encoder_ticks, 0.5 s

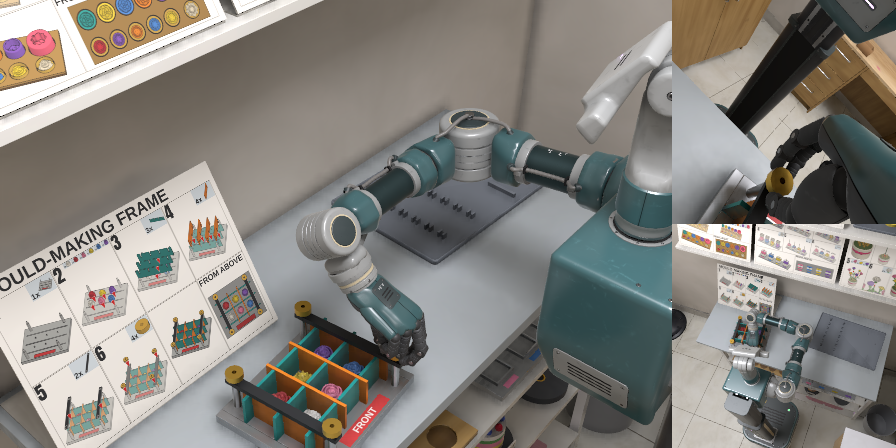R joints 85 1 -90 91 122 -98 -100, 321 132 93, 0 0 -100, -97 -23 0, 18, tips 15 31 124, 24 64 125, 6 65 125, -10 40 63, -21 39 57. Torso joints 669. Base. Camera -220 868 1034, 53 -59 -61, -75 -66 -1
3020,2055,1021,3085,3433,938,906,18,15,31,124,24,64,125,6,65,125,-10,40,63,-21,39,57,669,0,0,2048

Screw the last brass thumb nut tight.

3039,2232,1009,3267,3373,1287,1394,3,19,64,108,21,46,119,6,48,118,-10,41,57,-21,41,53,667,0,0,2048
